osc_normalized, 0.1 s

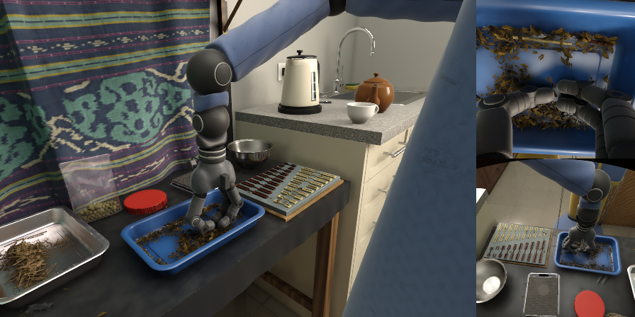R 583 96 6, 5 2 -100, 25 -97 -1, 4, tips 0 -14 159, 15 12 160, -15 12 160. Base. Camera 49 311 385, 83 -45 -34, -49 -87 -4

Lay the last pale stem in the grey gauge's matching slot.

[0.021, 0.006, 0.000, 0.000, 0.000, 0.000, 0.95, 0.000, 0.000, 0.000, 0.000, 0.000, 0.000, 0.000, 0.000, 0.000, 0.000, 0.000, 0.000]
